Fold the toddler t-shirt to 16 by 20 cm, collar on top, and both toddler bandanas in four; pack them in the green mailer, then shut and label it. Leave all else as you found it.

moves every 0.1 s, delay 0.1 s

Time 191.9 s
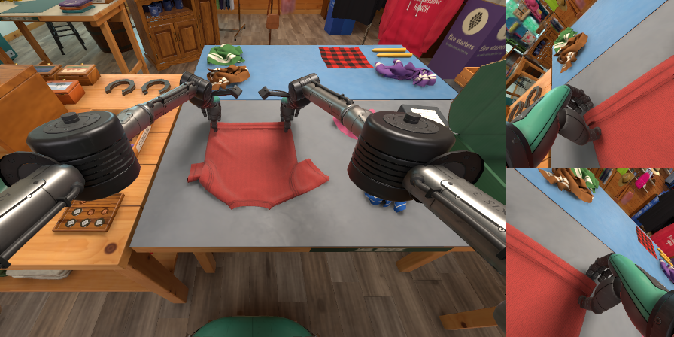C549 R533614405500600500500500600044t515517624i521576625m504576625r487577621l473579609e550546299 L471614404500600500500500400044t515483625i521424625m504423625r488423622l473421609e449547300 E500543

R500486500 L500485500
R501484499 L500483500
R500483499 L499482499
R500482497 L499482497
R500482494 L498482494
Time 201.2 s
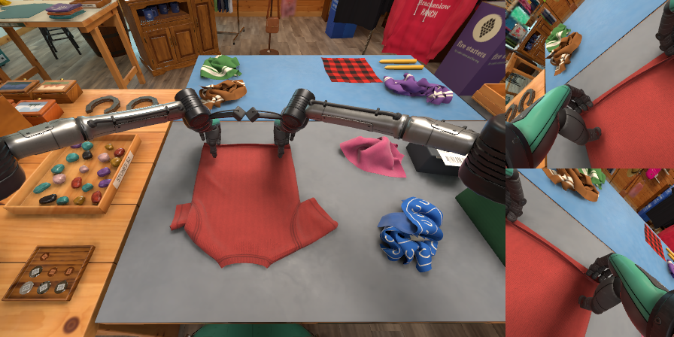C549 R525614374500600491500509600044t515517624i521576625m504576625r487577621l473579609e585544295 L474614374500600491500491400044t515483625i521424625m504423625r488423622l473421609e416544293 E500543

R501499507 L500499507
hold
hold
hold
R500500500
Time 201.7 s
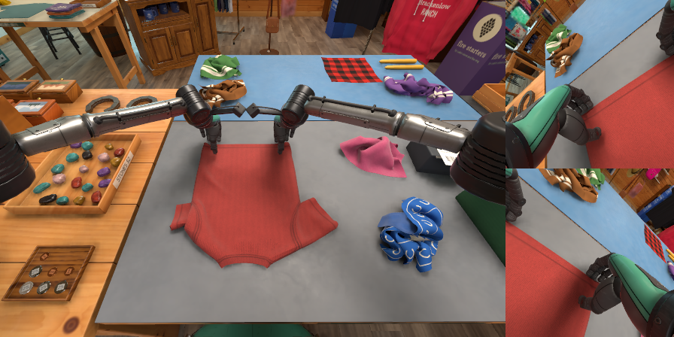C549 R525613376500600491500509600044t515517624i521576625m504576625r487577621l473579609e584545296 L474614376500600491501491400044t515483625i521424625m504423625r488423622l473421609e417544293 E500543

R500500500t500503500i500497500m500498500r500497500l500497500 L500499500t500499500i500501501m500501500r500501500l500501500
R500498500500499500500t500505500i500498500m500499500r500494500l500495500 L500493498501503500500t500495499i500501500
R500495499501497500500t501518496i500491498m500496499l500495500 L500486495503506499500t500499500
R501492498502496500500t500501500i500499500m500500501r500499500l500499500 L501481492504508499500
R501491498502496500500t501511498i500493499m500496500r500497500l500496500 L501480489504508500500
R501490498502496501500t499493502i500503501m500499501r500502500l500501500 L502482488504510500500
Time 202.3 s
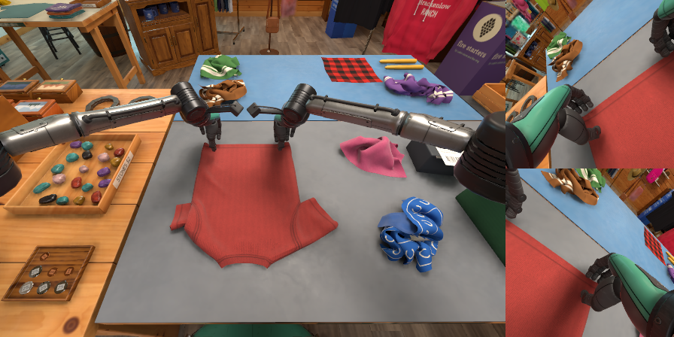C549 R525611376501600493496507600031t515527623i521571625m504574625r487572621l472574609e586544295 L474609374500600495492496400042t515481624i521425625m504424625r488424622l472422609e412542291 E500543

R501490499502495501500m500499500 L502486487504511500500
R502491499503494500500 L504490484503513499500
R501491498503494500500i500501500 L507492481501514500500e487493492
R502493498503494500500 L510493478500515500500
R501494499503493501500 L513493475499515500500
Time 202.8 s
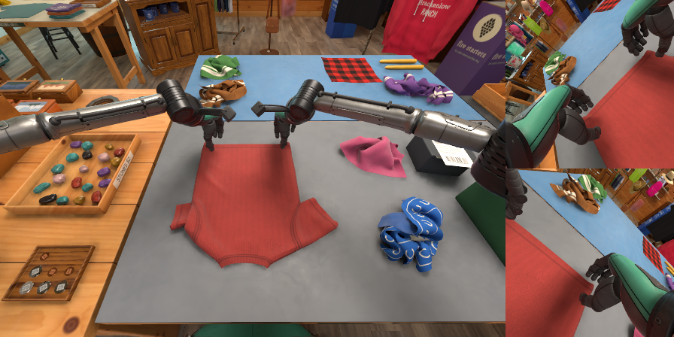C549 R526607375500600498485502599035t515522625i521572625m504572625r487573621l472574609e590542293 L477603365500600501469501405042t515482624i521425625m504424625r488424622l472422609e404539287 E500543

R503497500502490501500 L516494471499516500500
R503499500501486500500 L519495469500516500500
R503500500500484500500 L522496467500517500500
R503500500500482500500e506497498 L524496466499518500500
R504500500500482500500 L526496467499518500500e500496501
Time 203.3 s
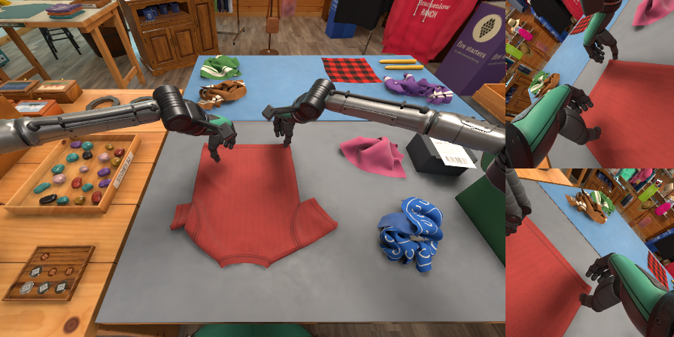C549 R527606375500600500466500594035t515522625i521572625m504572625r487573621l472574609e593542292 L485600351500600501446500416042t515482624i521425625m504424625r488424622l472422609e401539284 E500543

R505500501500481500500 L527498468499518500500e502496503
R505500501500481501500 L528498471500518499500e505497504
R506501500500481501500 L529500473500518499500
R505500501500481500500 L530500475500517500500
R505502500500481500500 L531501476499516500500
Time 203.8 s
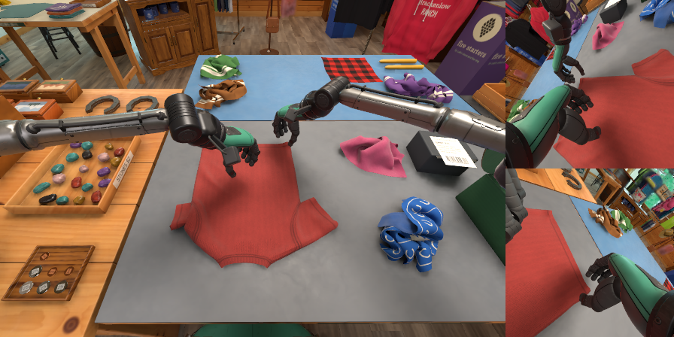C549 R530606376500600500434500575035t515522625i521572625m504572625r487573621l472574609e594543291 L501599335500600501420500439042t515482624i521425625m504424625r488424622l472422609e404538287 E500543

R504501501500481500500 L534501478499515500500
R504501501500481500500 L536502479500515500500
R503501500500481500500 L537503480500515500500
R503502500500482500500 L537504481500515500500e526502514
R503501500500483500500 L537504482500514499500e528502513
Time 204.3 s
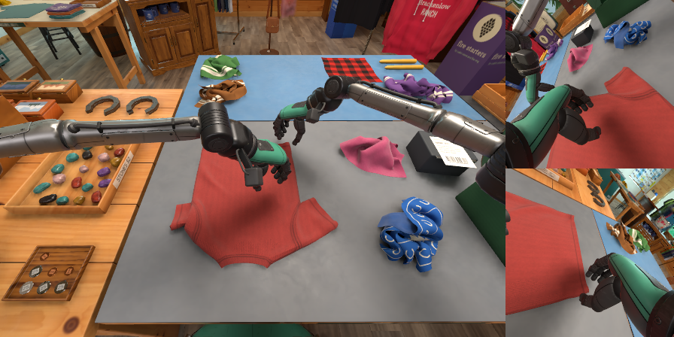C549 R532607376500600500414500550035t515522625i521572625m504572625r487573621l472574609e590547292 L519601324500600500407500463042t515482624i521425625m504424625r488424622l472422609e415539294 E500543

R501501500500484500500 L536504483500514499500e528503512
R501501501500488500500 L534505485500513500500
R501504500500492500500 L532506486500513500500
R501504500500494500500 L530506488500512500500
R501505500500495500500 L527506490500511499500
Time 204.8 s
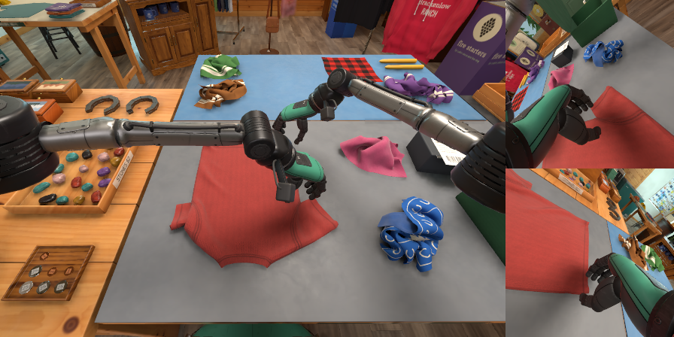C549 R532608376500600500405500532035t515522625i521572625m504572625r487573621l472574609e585548294 L536604316500600500401500485042t515482624i521425625m504424625r488424622l472422609e430542298 E500543

R501505500500496500500 L524506492500510499500
R501506500500496500500 L521507493500508499500
R500506500500496499500 L518510494500506500500
R500505500500497500500 L516514495500504500500
R500504500500497500500 L513516496
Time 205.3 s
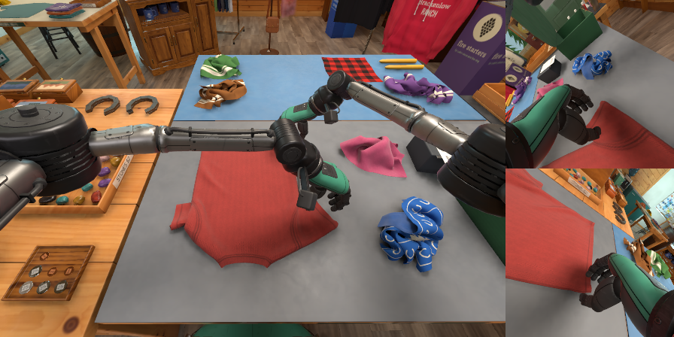C549 R532611376500600500403500526035t515522625i521572625m504572625r487573621l472574609e582549295 L545607313500600500400500497042t515482624i521425625m504424625r488424622l472422609e440546299 E500543

R501503500 L511514497501501500500
L506509498501501500500
R499500500 L502504499e503499500
Le500497501
hold
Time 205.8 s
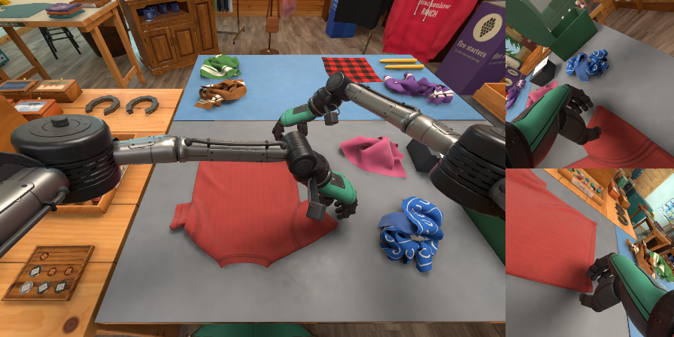C549 R532612376500600500403500524035t515522625i521572625m504572625r487573621l472574609e580550295 L549613312500600500400500500042t515482624i521425625m504424625r488424622l472422609e444547299 E500543

hold
R499501501 L499500499
R497503501 L498503497
R496505501500499500500 L497506496
R497506501 L498507496
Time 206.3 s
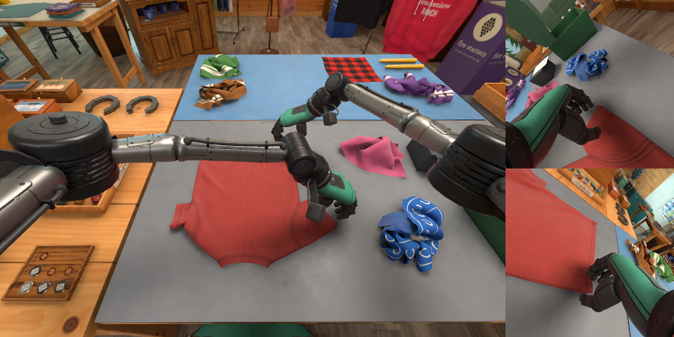C549 R532613376500600500403500524035t515522625i521572625m504572625r487573621l472574609e579550296 L549613312500600500400500499042t515482624i521425625m504424625r488424622l472422609e443548299 E500543

R498508500 L499507498
R499508500 L499508499
R500507500 L500508500
R500505500 L500507500
R500503499
